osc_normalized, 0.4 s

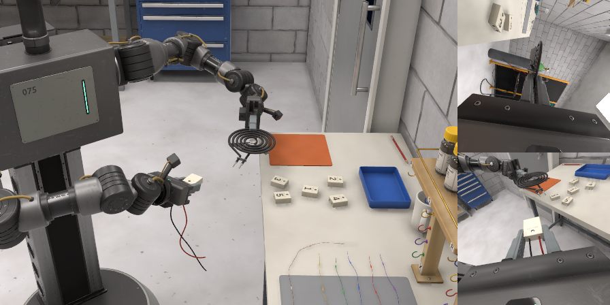R 427 215 134, -36 84 -41, 93 37 -4, 35. L 289 529 129, 79 -62 -5, 6 0 100, 5. Camera 1443 -380 952, -69 49 -52, 58 82 0

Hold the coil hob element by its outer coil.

[-0.056, 0.115, -0.049, 0.040, 0.005, -0.004, 0.69, 0.054, -0.298, -0.007, -0.049, -0.066, -0.214, 1.00]
